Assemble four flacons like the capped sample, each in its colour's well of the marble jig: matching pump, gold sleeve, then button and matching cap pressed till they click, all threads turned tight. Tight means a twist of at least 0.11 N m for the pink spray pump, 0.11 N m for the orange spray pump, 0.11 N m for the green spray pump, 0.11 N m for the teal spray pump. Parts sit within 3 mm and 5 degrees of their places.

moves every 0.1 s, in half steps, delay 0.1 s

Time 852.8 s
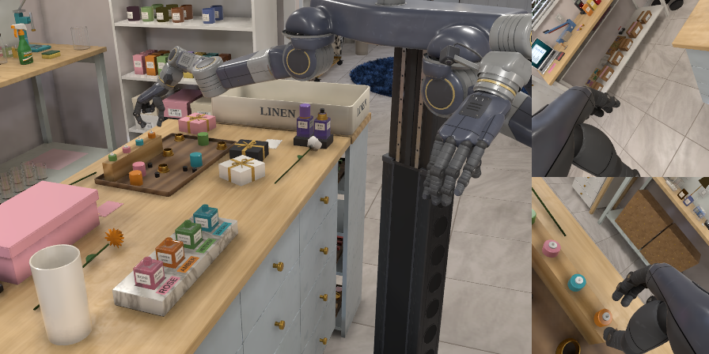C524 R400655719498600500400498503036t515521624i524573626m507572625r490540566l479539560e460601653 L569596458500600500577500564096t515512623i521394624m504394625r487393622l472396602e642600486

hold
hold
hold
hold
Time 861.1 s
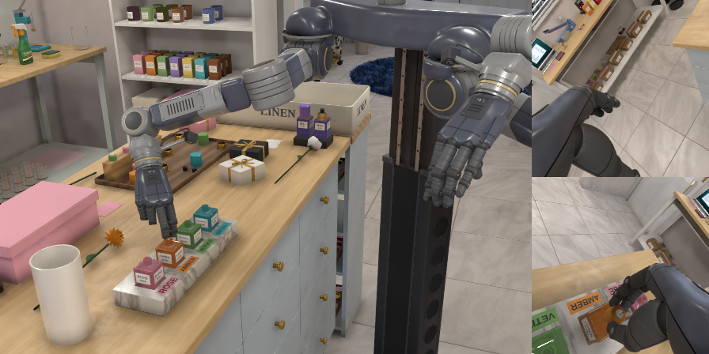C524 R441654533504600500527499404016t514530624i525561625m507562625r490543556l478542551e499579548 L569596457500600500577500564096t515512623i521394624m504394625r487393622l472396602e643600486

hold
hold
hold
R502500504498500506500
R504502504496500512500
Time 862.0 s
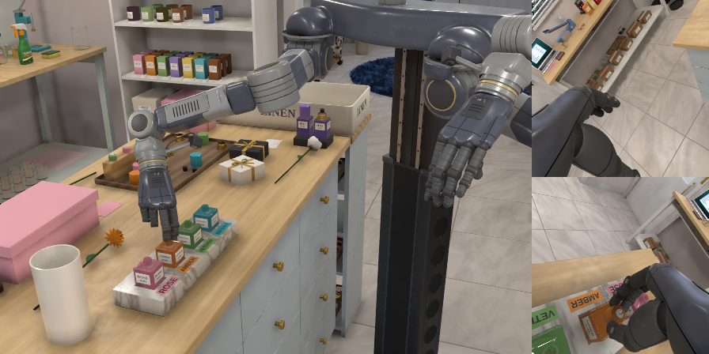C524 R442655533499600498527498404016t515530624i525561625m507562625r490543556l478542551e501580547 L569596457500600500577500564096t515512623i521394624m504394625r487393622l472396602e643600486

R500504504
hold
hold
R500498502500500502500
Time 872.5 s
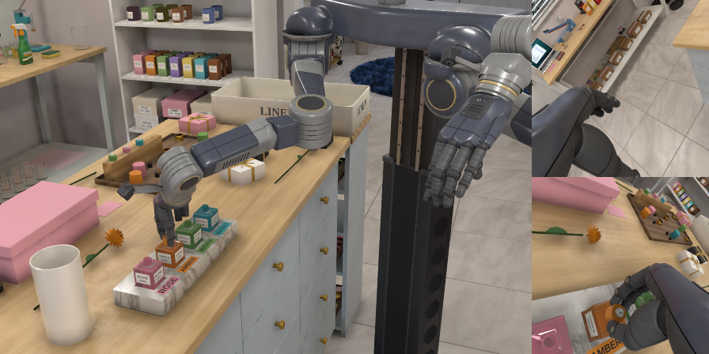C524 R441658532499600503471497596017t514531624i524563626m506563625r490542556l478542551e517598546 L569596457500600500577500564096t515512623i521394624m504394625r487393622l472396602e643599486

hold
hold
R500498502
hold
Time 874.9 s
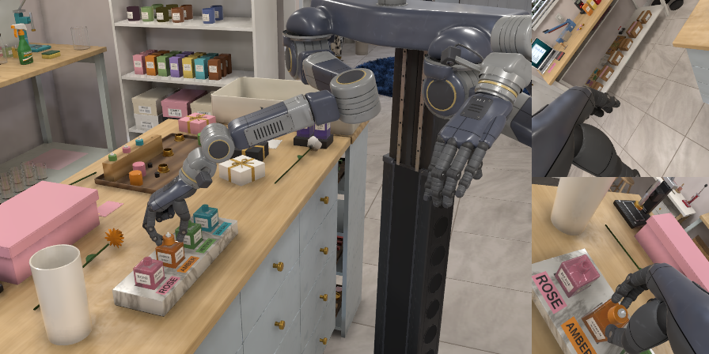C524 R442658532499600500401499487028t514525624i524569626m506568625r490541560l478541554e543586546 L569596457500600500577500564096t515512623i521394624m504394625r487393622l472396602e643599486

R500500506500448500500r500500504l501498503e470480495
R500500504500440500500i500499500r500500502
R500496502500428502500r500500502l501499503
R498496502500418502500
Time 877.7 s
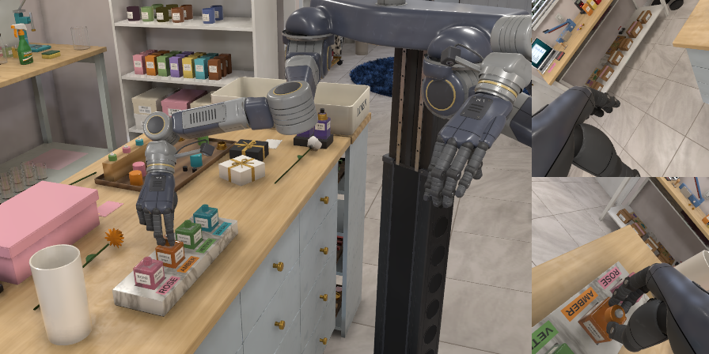C524 R441658532500600498485498401016t514530624i525560626m505561625r490540561l479540555e511591545 L569596457500600500577500564096t515512623i521394624m504394625r487393622l472396602e643599486

R502500502500602500500t504521493i497488496m500491497r500501497l500501498
R502500502500594502500l500501498e584470502
R500500504502586502500m500491496e562448503 Le502500500
R500500504502576500500r500501499l500501499e536440505
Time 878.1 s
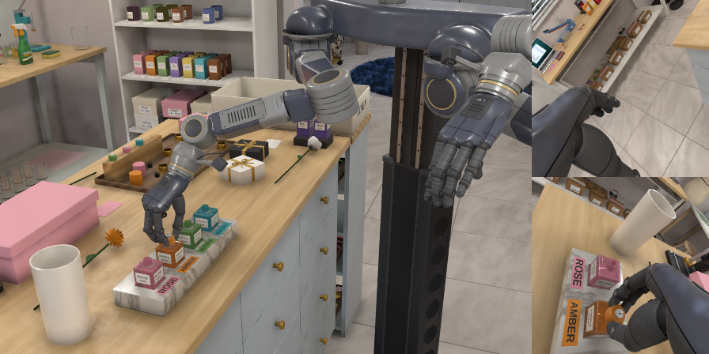C524 R441658533499600499422498437016t514530624i525561626m505561625r490541558l479541552e531585544 L569596457500600500577500564096t515512623i521394624m504394625r487393622l472396602e643599486

R502500502502560500500
R502500500500548500500
R500500500500546500500i496487495r499501499
R500500500500548500500e530550503
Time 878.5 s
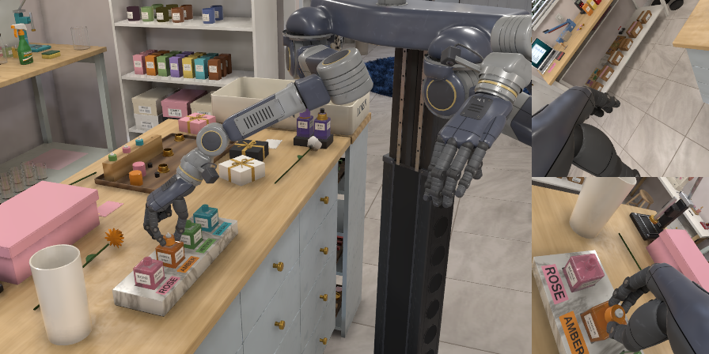C524 R441658533499600499403498478016t514530624i525561626m506561625r490542557l478541551e537575545 L569596457500600500577500564096t515512623i521394624m504394625r487393622l472396602e643599486

R500500500500552500500e538596509
R502500502500558500500t504519494i498488496m500492497r500501499l500500499
R502500502500562500500t504520494
R500500502500574500500t504519494
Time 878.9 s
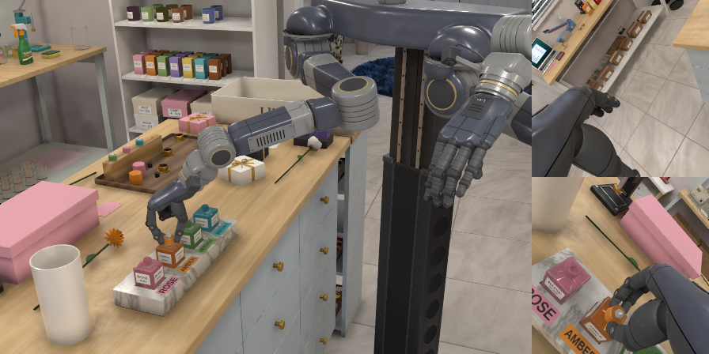C524 R442658532498600501402498518016t515530624i524561626m506561625r490543556l478542551e543590547 L569596457500600500577500564096t515512623i521394624m504394625r487393622l472396602e643599487

R498500502498590500500t504520493i497487495
R498500502498600500500t504521493m500491496
R500500502500604500500e398494488
R500500502500598500500
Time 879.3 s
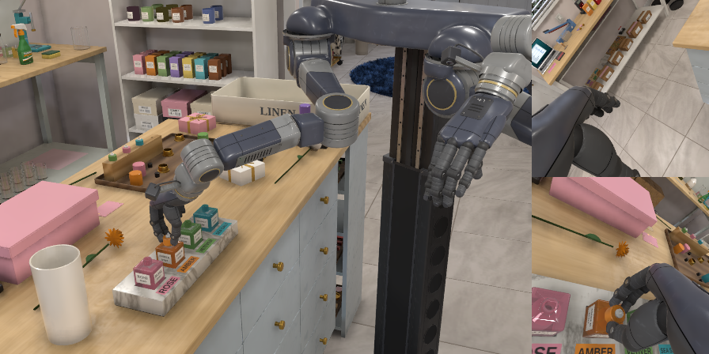C524 R441658532498600502436497576016t515530624i524561626m506561625r490543556l478542550e533599546 L569596457500600500577500564096t515512623i521394624m504394625r487393622l472396602e643599487

R498500502498586498500
R500498502498560498500
R500498502
R500498502496506500500
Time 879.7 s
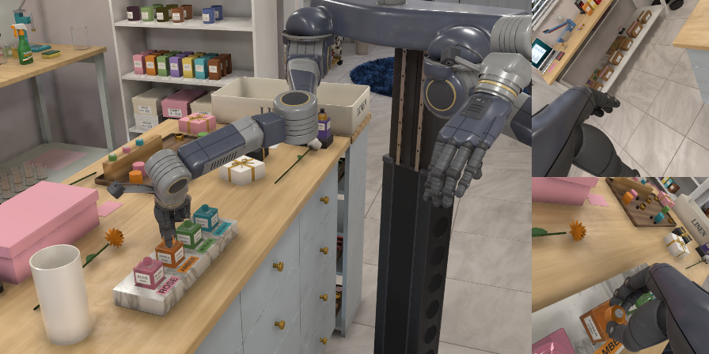C524 R441658532499600504484496599016t515530624i524561626m506561625r490543556l478542550e512596546 L569596457500600500577500564096t515512623i521394624m504394625r487393622l472396602e643599486

hold
Rt503520494i498487496m500492497
R500500504500498498500t501509497i499494498m500496498
R500500504500496498500t500499500i499500500m500501500
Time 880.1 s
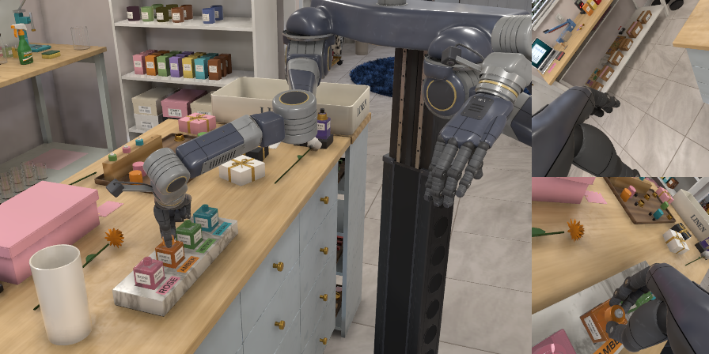C524 R441658532499600502485498599016t515530624i524561626m506561625r490543556l478542550e512596546 L569596457500600500577500564096t515512623i521394624m504394625r487393622l472396602e643599487

R500500502498494500500t500498500i499502500m500502500e504494498
R500498502498490500500t500498500i500503500m500503500
R502498502500474500500t500497500i500504500m500504500
R502500504500450500500t500496500i500506499m500505500r500498502l500499502
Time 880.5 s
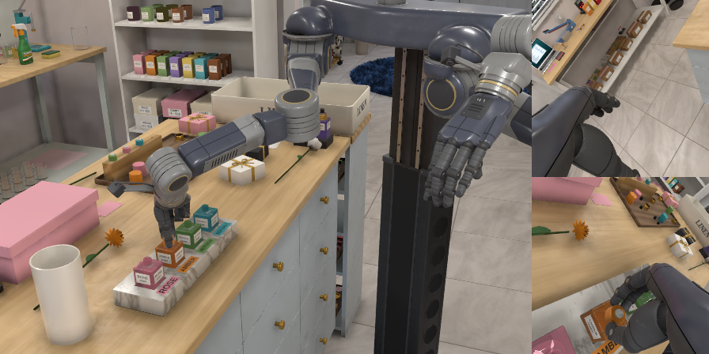C524 R441658532500600502478498597022t515527624i524564626m506564625r490543556l478542550e513595546 L569596457500600500577500564096t515512623i521394624m504394625r487393622l472396602e643599487

R502500504500426500500t500498500i500504499r500499504l500499503e586512498
R502498502500408500500r500497505l501498506
R502498502500400502500t500501500m501501500r500499506l501498505e596504510
R500498504498402502500l501500502
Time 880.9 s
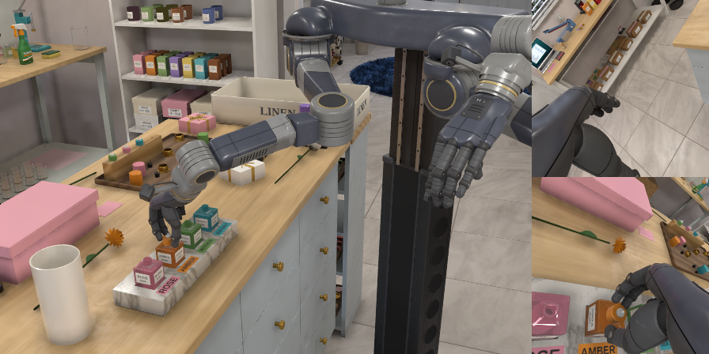C524 R441658532499600501426499568029t515524624i524569625m506568625r490540560l478540555e531598546 L569596457500600500577500564096t515512623i521394624m504394625r487393622l472396602e643599487

R498498506500412500500r500500504l500500502e548462503
R498500504500428502500r500500502
R500500502500438500500r500500502e504442494
R502500502500442500500r500500502l501500502
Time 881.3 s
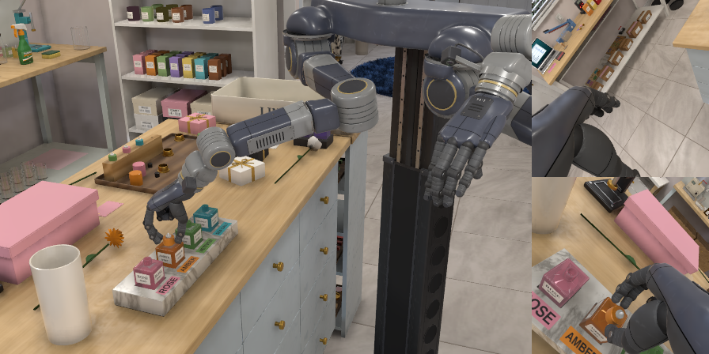C524 R441658532499600500401499512028t515525624i524569625m507569625r490540565l478539558e543591547 L569596457500600500577500564096t515512623i521394624m504394625r487393622l472396602e643599486

R502498504500444502500
R500498506500448502500e480472496
R500500506500450500500
R500500504500446500500
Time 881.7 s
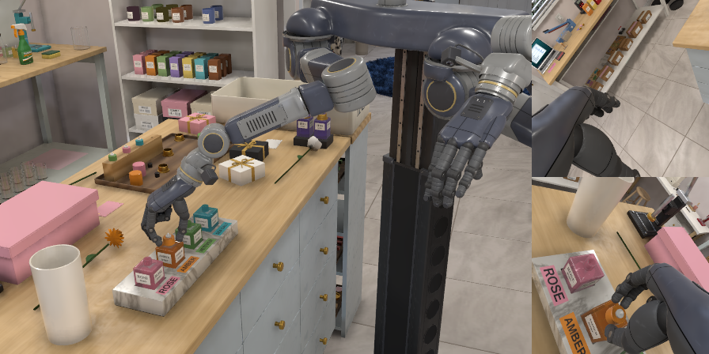C524 R441659533498600499404498472028t515525624i524569625m507569625r490540566l479539559e539580545 L569596457500600500577500564096t515512623i521394624m504394625r487393622l472396602e643599486

R498496502500434500500
R498498502500420500500
R500498502498410500500
R500500502498402500500e414532500
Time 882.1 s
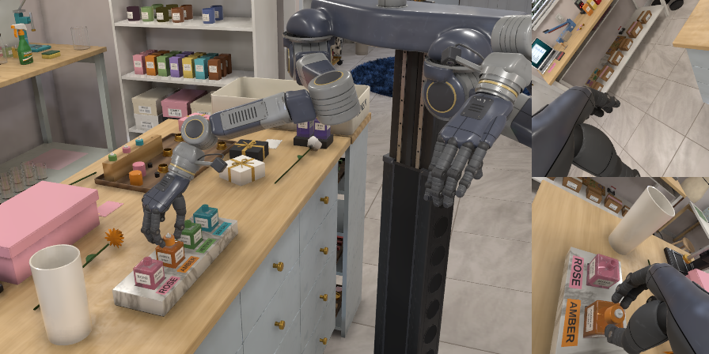C524 R441658532499600499432499427028t515525624i524569625m507569625r490540566l479539559e532586544 L569596457500600500577500564096t515512623i521394624m504394625r487393622l472396602e643599486

R500500502498398500500
R500500504498398500500e400522514
R502502506500404498500
R502500504500414498500e424516521
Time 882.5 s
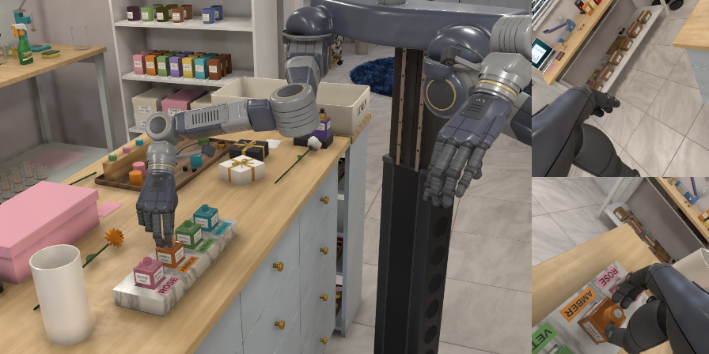C524 R441658532499600498501498400028t515525624i524569625m507569625r490540566l479539559e512592545 L569596457500600500577500564096t515512623i521394624m504394625r487393622l472396602e643599487

R502500504500442498500
R500498504500476500500
R502500504500494500500
hold
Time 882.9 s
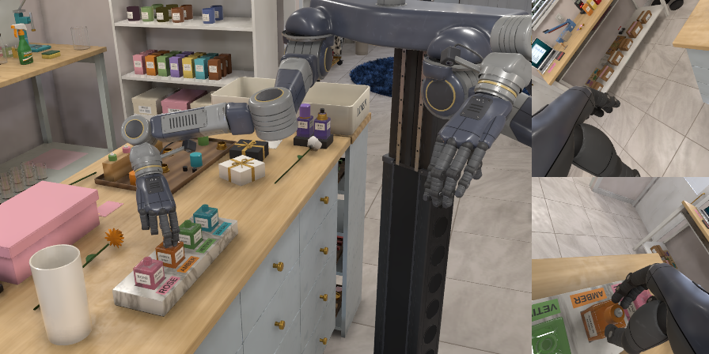C524 R441658532501600498536498407028t515525624i524569625m507569625r490540566l479539559e501595548 L569596457500600500577500564096t515512623i521394624m504394625r487393622l472396602e643599487

hold
hold
Rt500505500i500496500m500495500
hold
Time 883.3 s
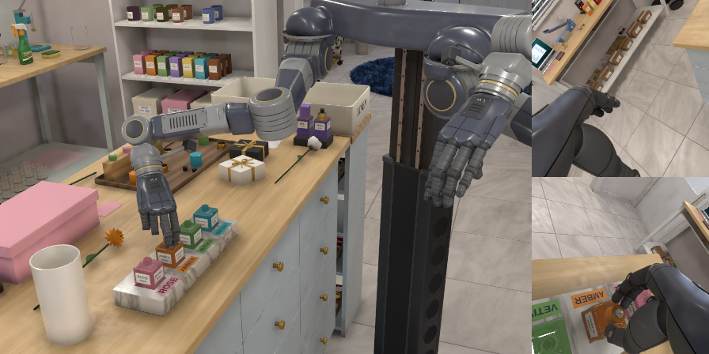C524 R441658532501600498536498407028t515525624i524569625m507569625r490540566l479539559e501595548 L569596457500600500577500564096t515512623i521394624m504394625r487393622l472396602e643599486

Rt500505500i500496500m500495500
Rt500499500i500496500m500495500
Rt500499500i500496500m500495500
Ri500495500m500500499
Rt501509498i499499499m500498498r500500499
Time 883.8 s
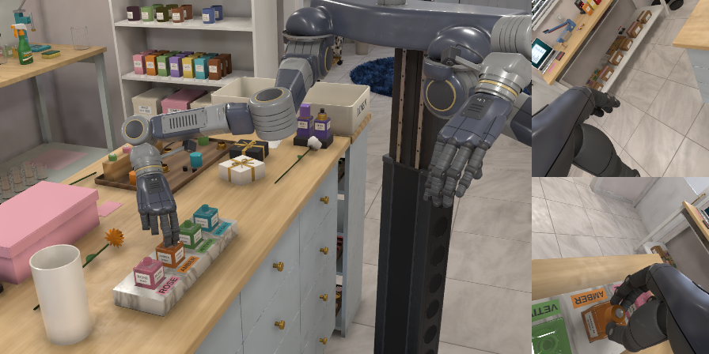C524 R441658532501600498536498407020t515527625i524563625m507562626r490540566l479539559e501595548 L569596457500600500577500564096t515512623i521394624m504394625r487393622l472396602e643599486

Rt502518495i499496498m499494497r500500497l500500498
R500498504500508500500t502520494i499495498m499492497
R500498502500534500500t501517495i499493498r500500497l501500497
R502498502500562500500t501515495i499492498r500500497e552484483
